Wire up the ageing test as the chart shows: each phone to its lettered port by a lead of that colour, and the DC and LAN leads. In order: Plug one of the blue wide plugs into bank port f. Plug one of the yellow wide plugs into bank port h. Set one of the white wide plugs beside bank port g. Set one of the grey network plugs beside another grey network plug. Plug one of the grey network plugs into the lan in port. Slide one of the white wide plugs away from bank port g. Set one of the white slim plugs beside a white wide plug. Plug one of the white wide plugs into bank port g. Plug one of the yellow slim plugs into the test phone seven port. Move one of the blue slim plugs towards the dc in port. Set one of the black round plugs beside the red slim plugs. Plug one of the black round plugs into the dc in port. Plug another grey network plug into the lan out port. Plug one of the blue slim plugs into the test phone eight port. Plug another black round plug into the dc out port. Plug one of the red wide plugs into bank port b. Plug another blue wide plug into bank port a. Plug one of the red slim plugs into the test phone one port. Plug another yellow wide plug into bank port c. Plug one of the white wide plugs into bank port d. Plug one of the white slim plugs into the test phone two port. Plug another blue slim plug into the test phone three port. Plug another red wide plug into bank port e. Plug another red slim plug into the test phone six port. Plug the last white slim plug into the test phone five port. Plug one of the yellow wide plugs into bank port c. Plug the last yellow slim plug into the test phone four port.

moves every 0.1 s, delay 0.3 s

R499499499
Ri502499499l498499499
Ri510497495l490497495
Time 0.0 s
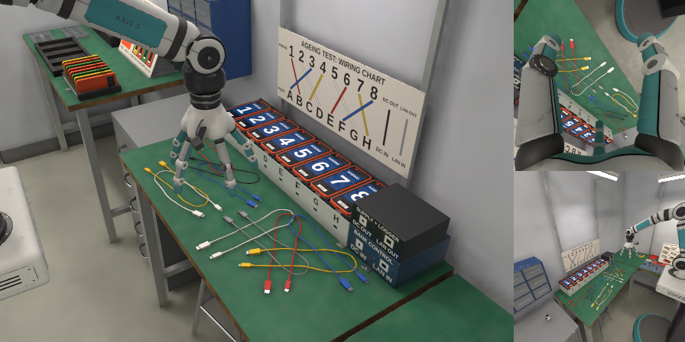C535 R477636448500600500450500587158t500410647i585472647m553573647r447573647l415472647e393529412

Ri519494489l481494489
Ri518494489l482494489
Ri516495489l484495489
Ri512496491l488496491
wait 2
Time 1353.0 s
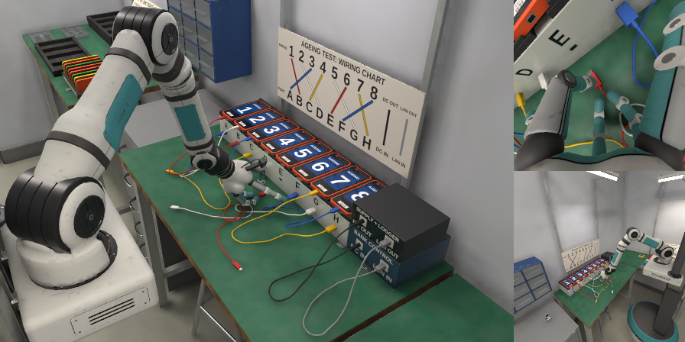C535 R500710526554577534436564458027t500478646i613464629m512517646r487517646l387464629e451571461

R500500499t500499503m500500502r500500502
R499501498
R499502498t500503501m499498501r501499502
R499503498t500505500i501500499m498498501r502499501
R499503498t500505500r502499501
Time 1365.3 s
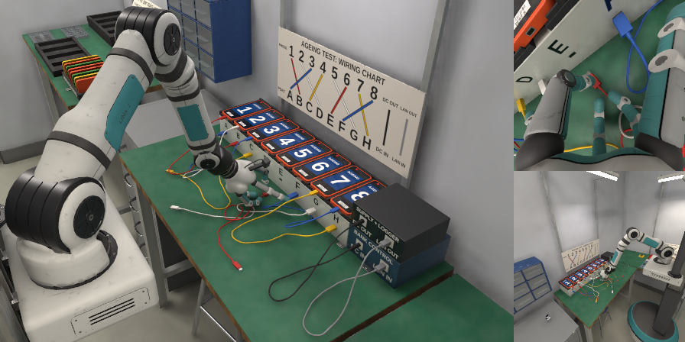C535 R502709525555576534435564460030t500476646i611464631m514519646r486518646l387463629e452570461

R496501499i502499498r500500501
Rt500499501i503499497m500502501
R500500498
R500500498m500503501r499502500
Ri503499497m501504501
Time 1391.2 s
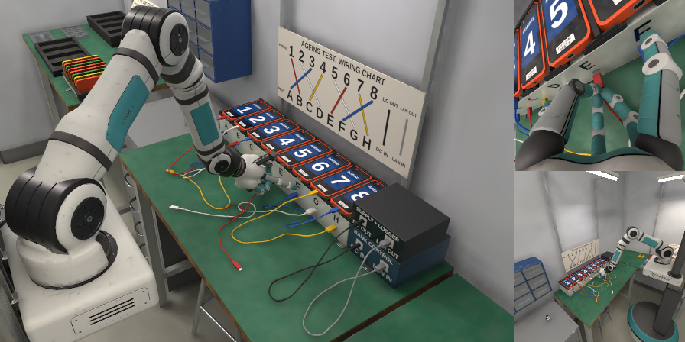C535 R509703531556566551446575461001t500493644i589471645m507506645r493505644l411471645e455570458

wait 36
R500500499
hold
R501500499
hold
hold
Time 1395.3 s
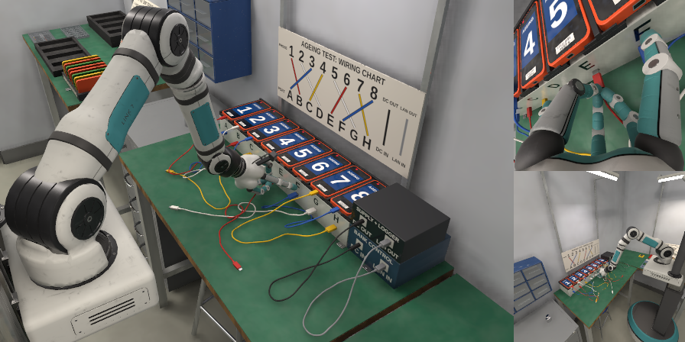C535 R509703531556566551446575461001t500493644i589471645m507506645r493505644l411471645e455570459

hold
hold
hold
hold
hold
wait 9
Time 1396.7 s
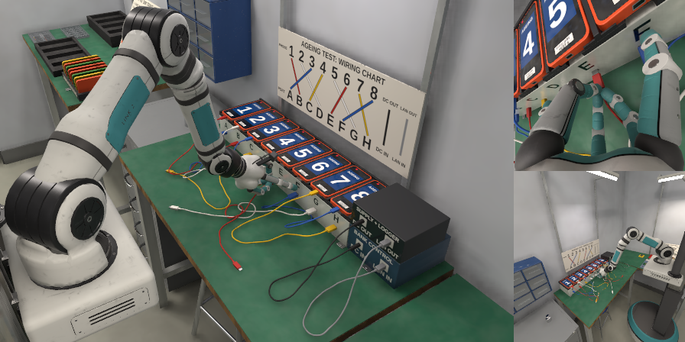C535 R509703531556566551446575461001t500493644i589471645m507507645r493505644l411471645e456570459

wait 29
R499498498
R498498498
hold
Rm496498498
hold
hold
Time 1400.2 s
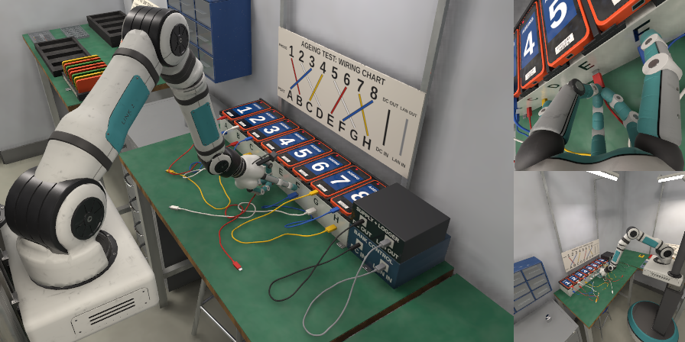C535 R509703531556566551447575461001t500493644i589471645m507507645r493505644l411471645e455570459

hold
hold
hold
hold
hold
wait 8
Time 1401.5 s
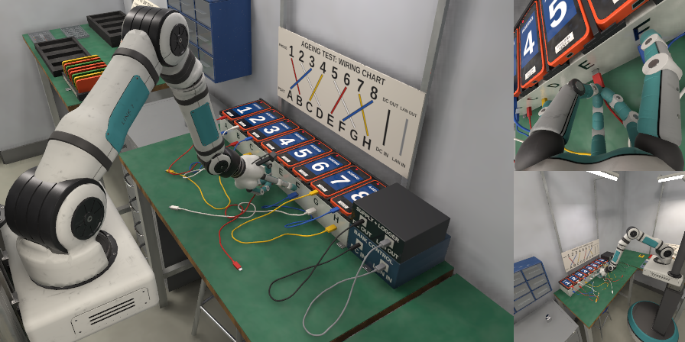C535 R508703530556566551447575461001t500493644i589471645m507506645r493505644l411471645e455570459

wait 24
R500500498
hold
R501500499
hold
R501499500
hold
hold
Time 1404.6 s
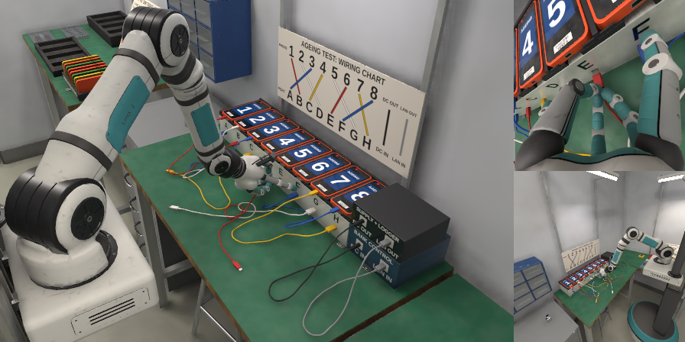C535 R509704530556566551447575461001t500493644i589471645m507506645r493505644l411471645e456570459

R501499499
hold
hold
hold
hold
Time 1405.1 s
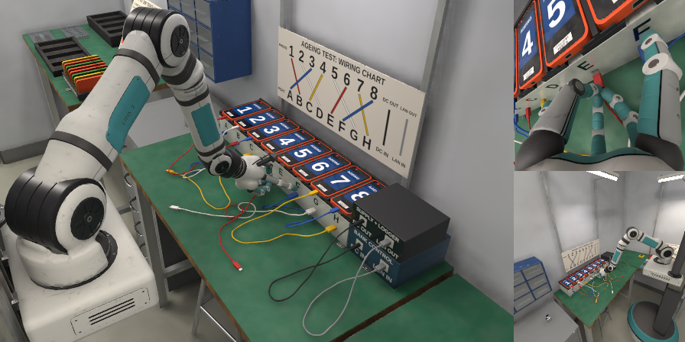C535 R509704531556566551446575461001t500493644i589471645m507507645r493505644l411471645e456570459

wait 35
R500498499
R499498499
hold
R499499498
R499499498
R499498499
hold
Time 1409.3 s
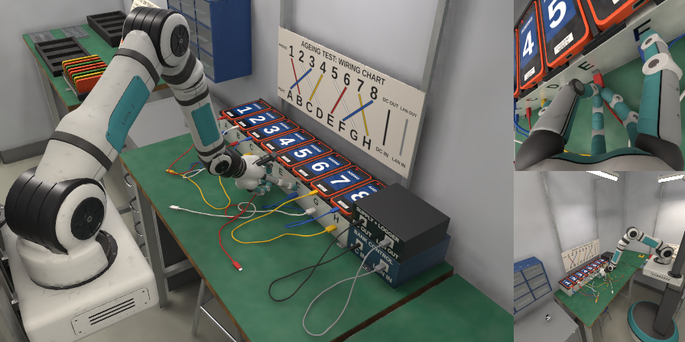C535 R509703531556566551446575461001t500493644i589471645m507507645r493505644l411471645e456570459

hold
R500499499
hold
hold
hold
hold
